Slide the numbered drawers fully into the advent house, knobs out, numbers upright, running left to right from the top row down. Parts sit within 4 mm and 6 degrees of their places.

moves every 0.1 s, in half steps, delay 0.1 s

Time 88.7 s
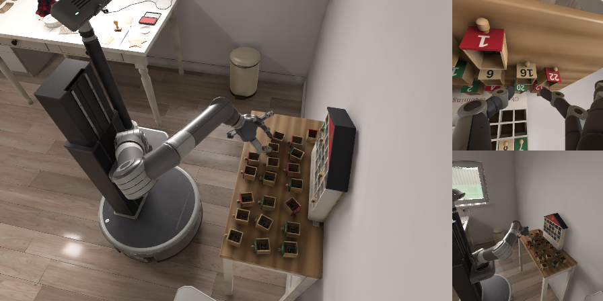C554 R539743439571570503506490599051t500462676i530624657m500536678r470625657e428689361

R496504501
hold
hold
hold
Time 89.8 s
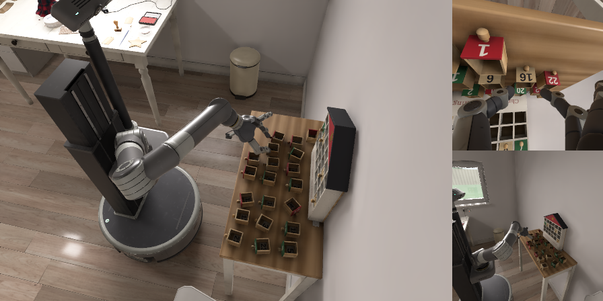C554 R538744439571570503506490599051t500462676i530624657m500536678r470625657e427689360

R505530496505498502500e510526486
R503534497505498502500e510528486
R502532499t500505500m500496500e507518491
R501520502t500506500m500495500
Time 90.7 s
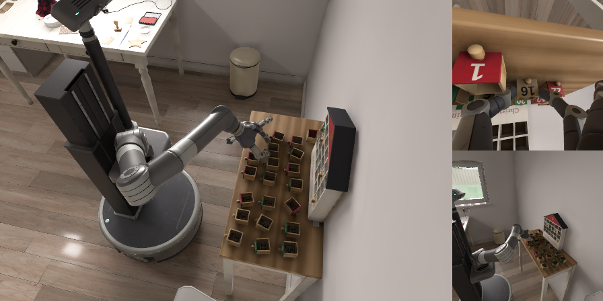C554 R539752438570571506505487599042t500467676i530624657m500532678r470625657e430694358

Rt500504499i500493506m500493498r500493506
Ri500494505r500492506
R500498500i500494504r500492506
R500484500
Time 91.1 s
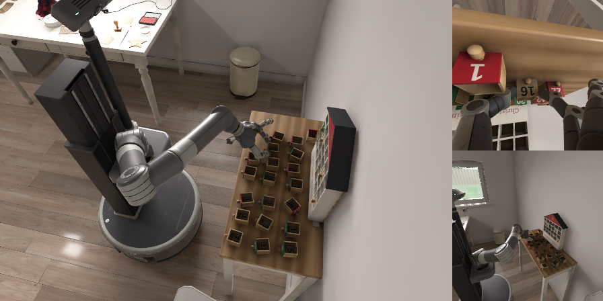C554 R539752439570571506505487599041t500467676i530617664m500531678r470616664e430694358

R499468498i500497502m500494499r500495504
R501450496i500495503r500496503
R507440489e488488502
R516446469500498500500r500500499
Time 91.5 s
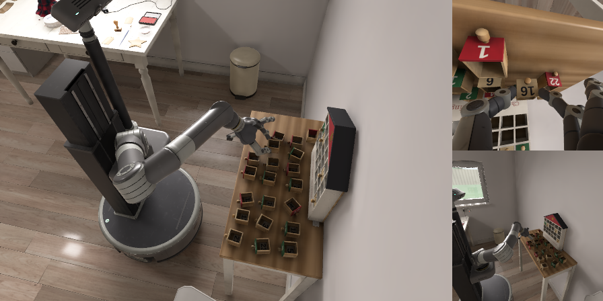C554 R539743438570571505505487599041t500467676i530611668m500531678r470610669e428691359

R529458445
R536460430499496498500r500499500
R539458420499496496500
R542458417501496496500e489524481
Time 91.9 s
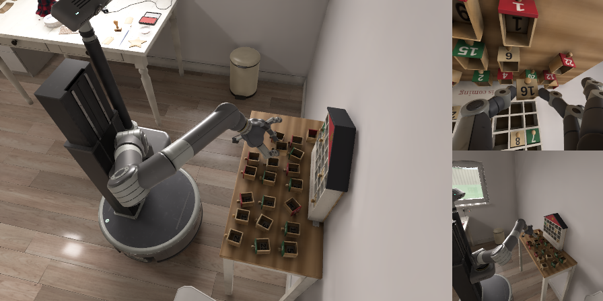C554 R546733425570571507503488599041t500467676i530608669m500531678r470609668e424692356

R542458417499496498500e496524484
R543458419499496498500e500518489
R542456421499496496500e504512494
R541462424499496498500e509510497
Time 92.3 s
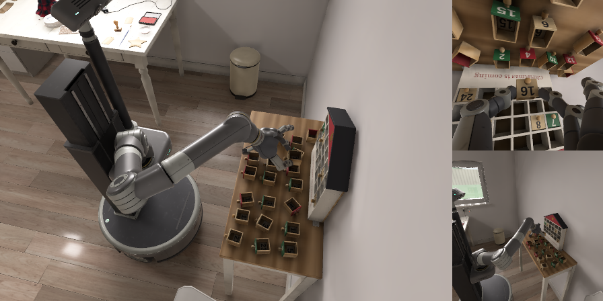C554 R556724407571570510499487599041t500467676i530608669m500531678r470608669e422697353

R538468433499496498500e515510499
R535478456
R531490478
R519496493
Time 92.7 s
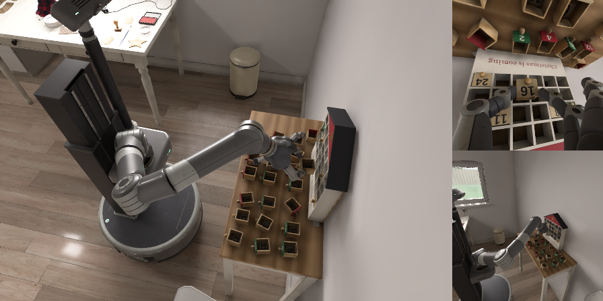C554 R564718394571569511496488599041t500467676i530608669m500531678r470608669e426699353

hold
hold
R498500501
R500500500
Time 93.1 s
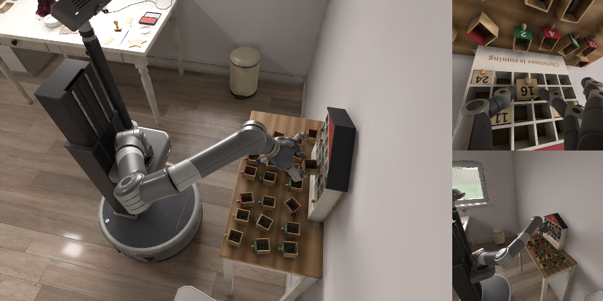C554 R565717394571569511496488599041t500467676i530608669m500531678r470608669e427699354

hold
R503500501m500495499
R506498498i500501500r500501500
R511498494i500502499r500502499
R514500491i500502498r500502499
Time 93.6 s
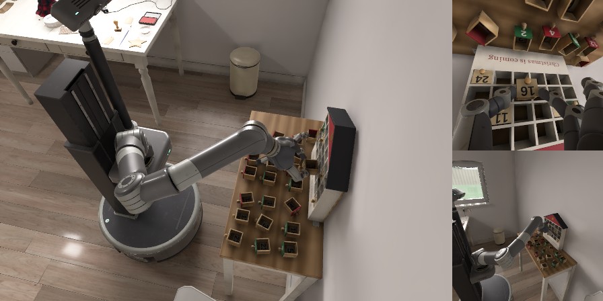C554 R566717393572569511497488599041t500467676i530609669m500531678r470609669e428699354

R519500493500504500500t500503499i500502498m500496499r500502498
R523500500500512500500i500503498r500502498
R523500505500514500500r500503498
R522500503500514500500i500502499
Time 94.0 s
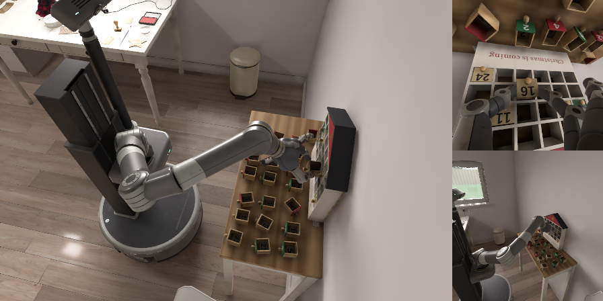C554 R570717392572569508501488599041t500467676i530611667m500531678r470611667e431698356

R519500500500510500500e519496512
R515502501500506500500
R510500499
hold
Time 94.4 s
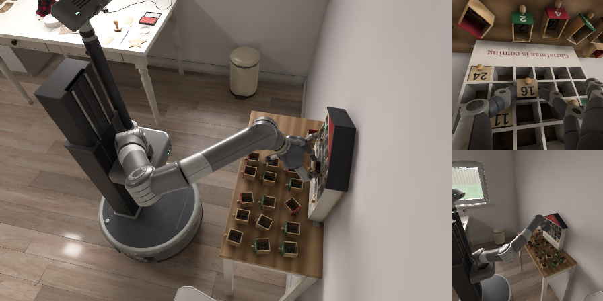C554 R574718392572569503508487599041t500467676i530613666m500531678r470613666e435696359

hold
hold
R500500500t500501500m500498500
Rt500501500m500499500
Rt500498500m500502500
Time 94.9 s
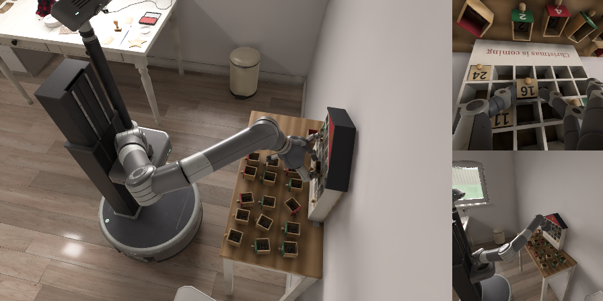C554 R575718392572569503509488599041t500467676i530613666m500531678r470613666e435696359

Rt500497500m500503500
Rt500496500m500504500
Ri500501499r500501499
Ri500506495r500506495
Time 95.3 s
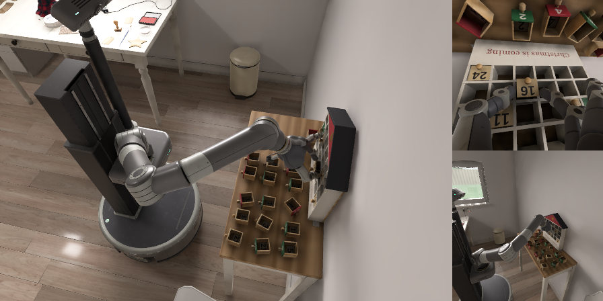C554 R575718392572569503509488599048t500464676i530613666m500535678r470613666e435696359

Ri500509493r500508494
R496500501498498501500t500499500i500509493r500508493
R488500502495494504500i500506495r500506495
R477498502491492510500i500503497
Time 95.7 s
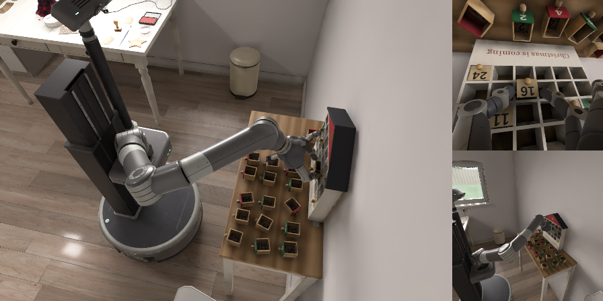C554 R574718392572570503507489599050t500462676i530622659m500536678r470621660e435696359

R468496505486488514500
R471496515485488512500i500501499r500501499
R483500525490492508500
R498500535496496506500i500501500
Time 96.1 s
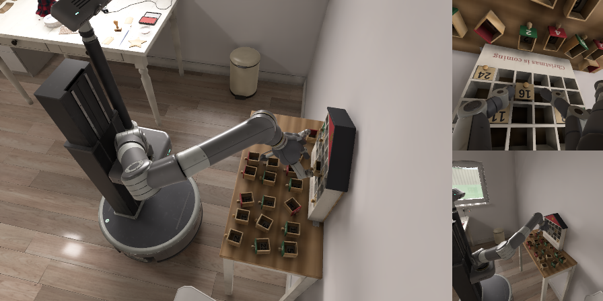C554 R568717395566575501500499600051t500462676i530624657m500536678r470624657e433691361

R505498538e521492516
R515500531e524500515
R527502511e528504513
R533502497e527506511
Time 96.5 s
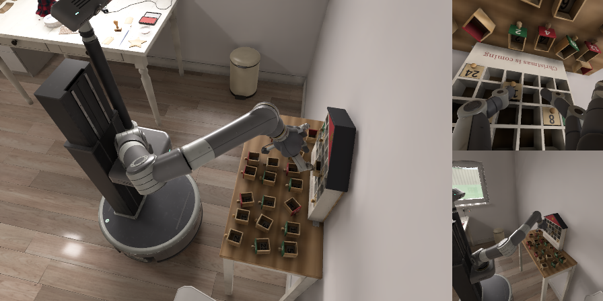C554 R571717402564577501499500600051t500462676i530625657m500536678r470624657e437689365

R530502494e523506511
R520502495e515506507
R508500499e507502502
Re502500499
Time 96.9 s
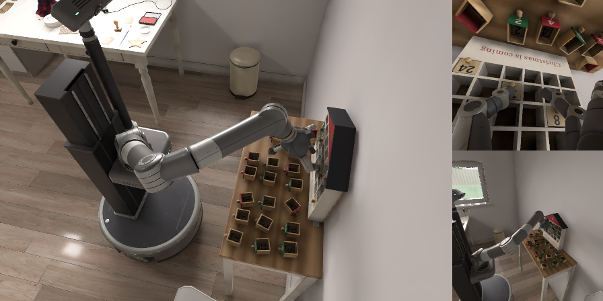C554 R576718401564577501499500600050t500463676i530625657m500536678r470624657e442690367

R504500499t500499500
hold
R496500501
R482500504
R469506520499502498500
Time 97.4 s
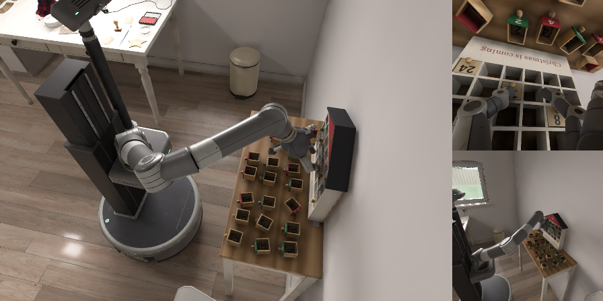C554 R576718401564577501499500600050t500463676i530625657m500536678r470624657e442690367

R463514539500506500500
R464524560501508502500e488490502
R464532572502510499500e496490508
R463538579502512499500e499482515
